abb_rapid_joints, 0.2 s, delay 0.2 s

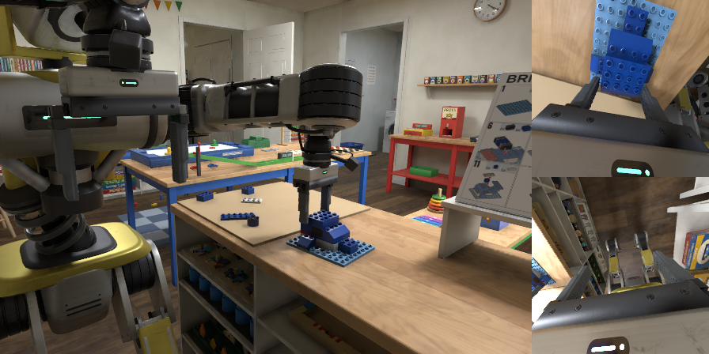R joints 109 11 -78 112 -67 97 -76, 278 20 1049, 0 0 -100, 0 -100 0, 110. L joints 96 9 101 131 -87 -78 46, 140 484 868, 0 0 -100, 10 -100 0, 71. Torso joints 359. Base. Camera 676 -103 1144, -75 61 -23, 63 78 1
T_ROB_R: MoveAbsJ [108.8,11.3,-77.6,111.5,-66.8,97.4,-76.2], vmax, fine, tool0;
T_ROB_R: g_MoveTo 110.0;
T_ROB_L: MoveAbsJ [96.3,8.9,100.5,130.9,-87.3,-77.6,46.0], vmax, fine, tool0;
T_ROB_L: g_MoveTo 70.5;
Set_torso [359.3];
Set_base [0.0,0.0,0.0];

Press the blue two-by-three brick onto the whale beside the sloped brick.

T_ROB_R: MoveAbsJ [108.8,11.1,-77.7,111.5,-66.8,97.4,-76.1], vmax, fine, tool0;
T_ROB_L: MoveAbsJ [99.8,10.6,91.8,131.4,-95.1,-81.3,41.0], vmax, fine, tool0;
Set_base [-0.2,0.0,0.0];
